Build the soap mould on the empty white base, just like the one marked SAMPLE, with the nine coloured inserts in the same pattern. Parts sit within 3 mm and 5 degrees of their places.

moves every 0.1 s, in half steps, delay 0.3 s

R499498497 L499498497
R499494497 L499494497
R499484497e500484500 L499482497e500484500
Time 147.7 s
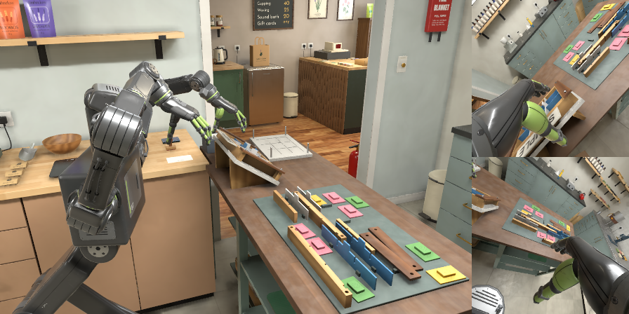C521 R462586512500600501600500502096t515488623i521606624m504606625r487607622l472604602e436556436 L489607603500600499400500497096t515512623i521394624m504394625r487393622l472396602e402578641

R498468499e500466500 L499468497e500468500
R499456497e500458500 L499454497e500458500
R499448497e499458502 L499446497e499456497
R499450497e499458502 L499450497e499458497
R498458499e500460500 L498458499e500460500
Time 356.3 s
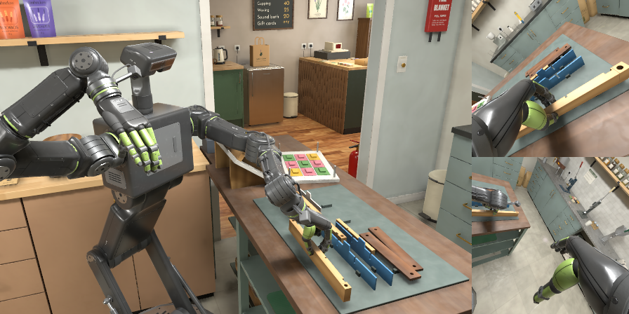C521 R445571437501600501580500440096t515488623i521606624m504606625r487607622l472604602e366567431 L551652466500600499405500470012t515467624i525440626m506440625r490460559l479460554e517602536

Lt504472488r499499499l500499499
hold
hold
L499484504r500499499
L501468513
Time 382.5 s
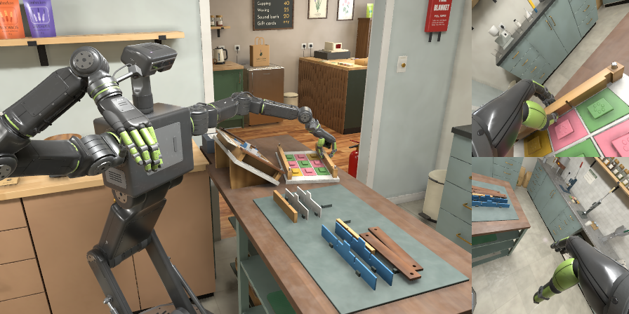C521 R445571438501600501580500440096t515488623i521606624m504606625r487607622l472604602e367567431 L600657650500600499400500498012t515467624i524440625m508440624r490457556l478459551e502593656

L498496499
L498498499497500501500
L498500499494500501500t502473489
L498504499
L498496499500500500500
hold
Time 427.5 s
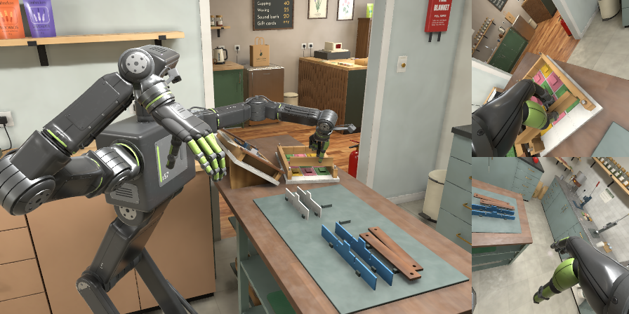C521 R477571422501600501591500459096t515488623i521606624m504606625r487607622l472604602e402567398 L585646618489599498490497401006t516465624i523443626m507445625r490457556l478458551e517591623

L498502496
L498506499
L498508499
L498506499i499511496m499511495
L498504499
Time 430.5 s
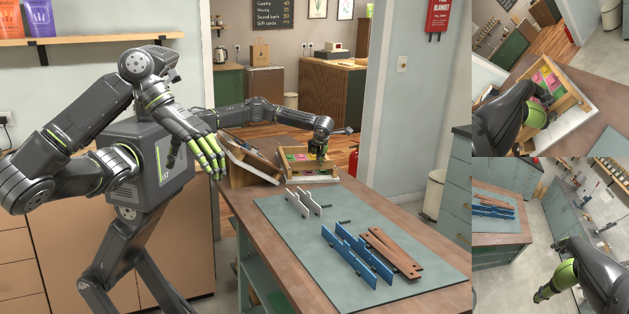C521 R477571422501600501591500459096t515488623i521606624m504606625r487607622l472604602e402567398 L586650617500600503493503400006t516465624i524443626m507445625r490457556l478458551e516593625

hold
hold
L500510500501500503500
L500522500501500506500
L501528498501500506500
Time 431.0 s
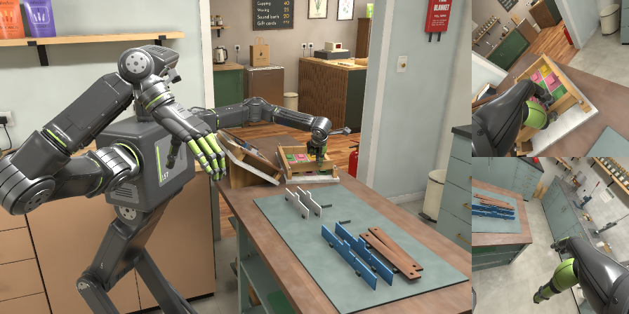C521 R477571422501600501591500459096t515488623i521606624m504606625r487607622l472604602e402567398 L585651617503600503493503400006t516465624i524443626m507445625r490457556l478458551e515593626

L501528498502500504500
L498522499
L497514501
L497506501
hold
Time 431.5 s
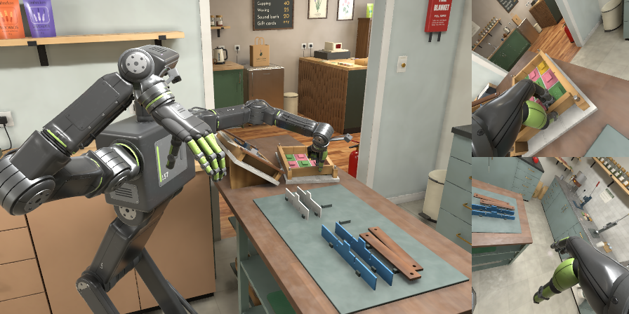C521 R478572422500600501591500459096t515488623i521606624m504606625r487607622l472604602e402567398 L586657617499600504494504400006t515465624i524443626m507445625r490457556l478458551e517595624

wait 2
Lt502482494i499508497m498509496
Lt501494498i500503499m499503499
Lt500501500i500499500m500499500
Lt500503500i500497500m501497500
Lt500505500i500495500m501495500
Lt500509499i499489499m500488499r500500503l501502503
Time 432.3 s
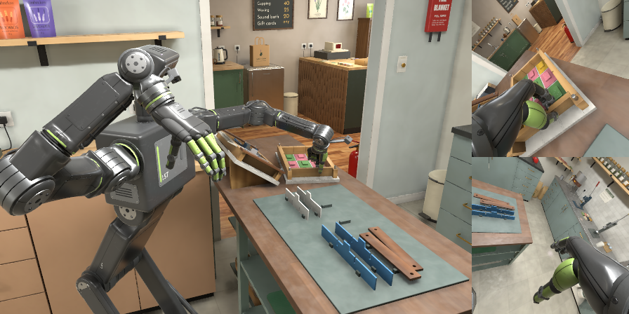C521 R477571422501600501591500459096t515488623i521606624m504606625r487607622l472604602e402567398 L586658617500600504493504400008t516466624i525443626m507444625r490457556l478458551e517596624

Lt500506500i499492500m499491500r500501504l500501503
Lt500502500i499496500r500502507l501502505
Lr500500504l500501503
Lr500500503
Lr500500502l500500502
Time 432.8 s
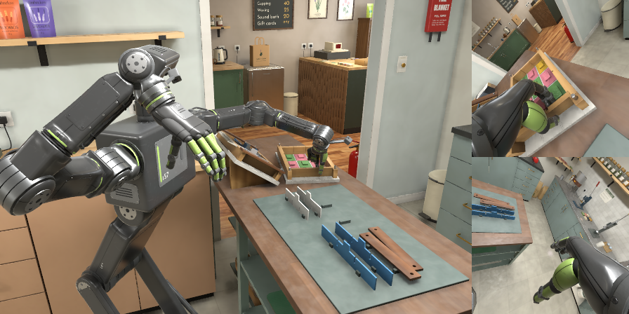C521 R478571422500600501591500459096t515488623i521606624m504606625r487607622l472604602e402567398 L586659617499600504493504400027t515475624i524432626m507433625r490458559l478459554e517596624

Lr500500502
Lr500500502
L497494501l501500501
L498484499r500501501l501500501
L498468496500502500500r500501501e502484501
L497448486500504500500l500500501
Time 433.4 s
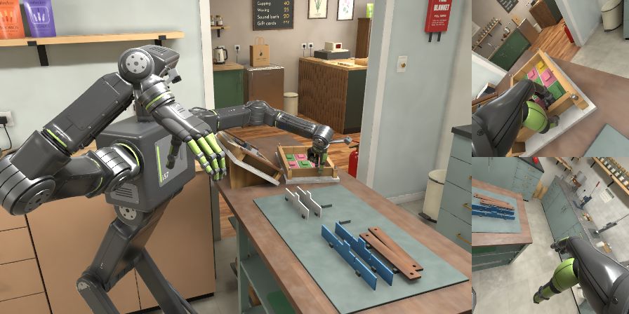C521 R477571422501600501591500459096t515488623i521606624m504606625r487607622l472604602e402567398 L586658617499600504493504400026t516474624i523433626m507433625r490459565l478461558e517596624

L497432469500506500500
L497436443500514500500
L499448418499520502500
L500466402499524502500
L500482395498526499500e528490461
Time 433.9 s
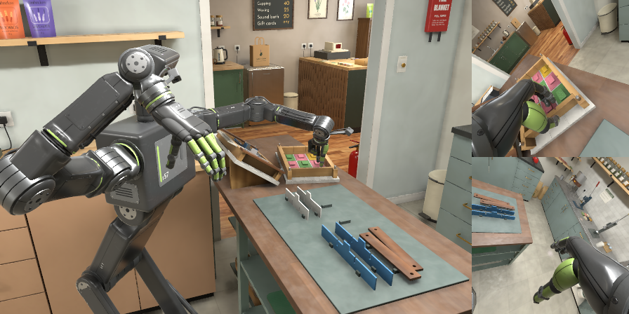C521 R477571422501600501591500459096t515488623i521606624m504606625r487607622l472604602e402567398 L585645610500600504487504401026t516474624i523433626m506433625r490460566l478461560e517591623

L498492395498526499500e528492458
L499496396497526501500e529494452
L499498396497526501500e530498448
L498496395498526499500e528494444
L498500395498526499500
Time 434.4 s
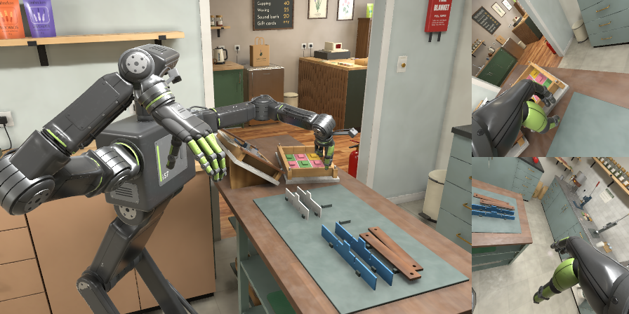C521 R478572422500600501591500459096t515488623i521606624m504606625r487607622l472604602e402567398 L586641582500600503464503407026t516474624i523433626m506433625r490460566l478461560e525589613

L498498395499526502500
L500496395497526501500
L499500396497526501500
L499498396498526499500
L499498396498526499500e515496426
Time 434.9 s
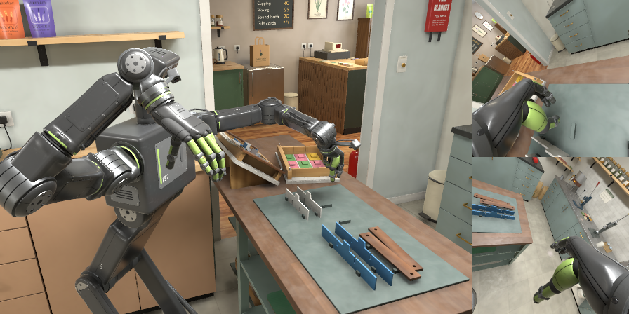C521 R477571422501600501591500460096t515488623i521606624m504606625r487607622l472604602e403568398 L586640549500600502440502420026t516474624i523433626m506433625r490460566l478461560e532588597

L499498396498526499500e511494426
L499498396497526501500e506494425
L498500398499526502500
L498496398500526500500
L499498396498526499500
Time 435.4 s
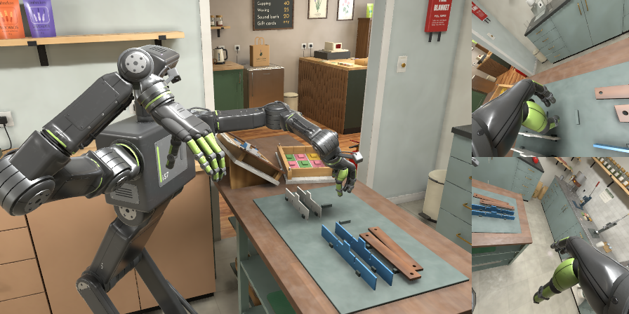C521 R477572422501600501591500459096t515488623i521606624m504606625r487607622l472604602e402567398 L586641520500600501422500437026t516474624i523433626m506433625r490460566l478461560e535588577

L499500396497526501500
L500502399497526501500
L500506402498526499500
L499516411498524499500
L498524427498520499500e473512429
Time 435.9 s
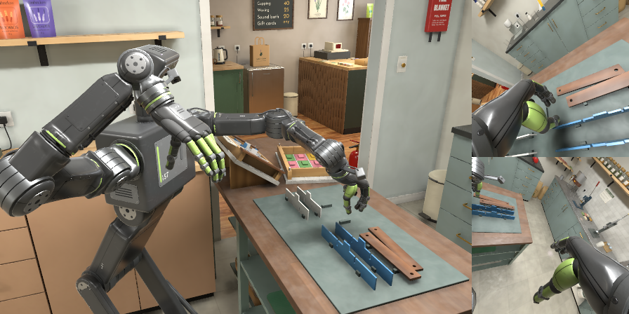C521 R477572422501600501591500459096t515488623i521606624m504606625r487607622l472604602e402567398 L587641491499600500409499458026t516474624i523433626m506433625r490460566l478461560e533589554

L499526458498512499500
L500522486
L502514501
L499504504
hold
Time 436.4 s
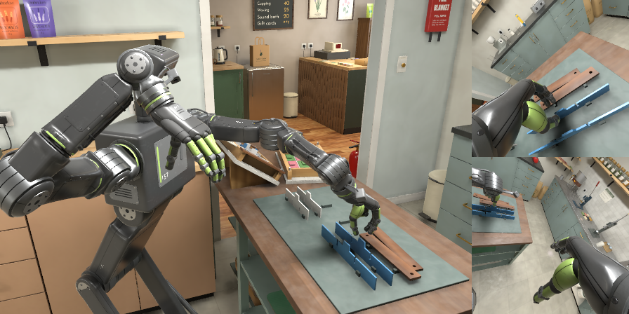C521 R477572422501600501591500459096t515488623i521606624m504606625r487607622l472604602e402567398 L587647477499600500405499470026t516474624i523433626m506433625r490460566l478461560e528593539

hold
hold
hold
hold
L500498507
